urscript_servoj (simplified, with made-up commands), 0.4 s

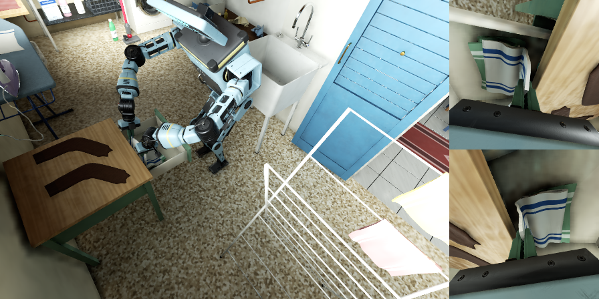R joints 106 17 -107 70 79 -46 -33, 621 -55 711, 26 26 -93, -96 0 -26, 3. L joints 103 25 -102 74 78 -46 -38, 620 97 710, 26 -28 -92, 96 0 27, 3. Torso joints 379. Base. Camera 796 889 1806, -43 -40 -81, -77 63 10
right: servoj([1.8533, 0.3040, -1.8657, 1.2292, 1.3839, -0.7981, -0.5707])
right: rq_move(248)
left: servoj([1.8034, 0.4291, -1.7784, 1.2951, 1.3532, -0.8093, -0.6562])
left: rq_move(248)
set_torso([0.379])
set_base([0.000, 0.000, 0.0000])

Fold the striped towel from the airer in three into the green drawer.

right: servoj([1.8175, 0.3296, -1.9156, 1.3162, 1.1591, -0.7111, -0.3893])
right: rq_move(255)
left: servoj([1.7596, 0.4525, -1.8155, 1.3685, 1.1413, -0.7261, -0.4956])
left: rq_move(255)
set_base([0.000, 0.000, 0.0002])
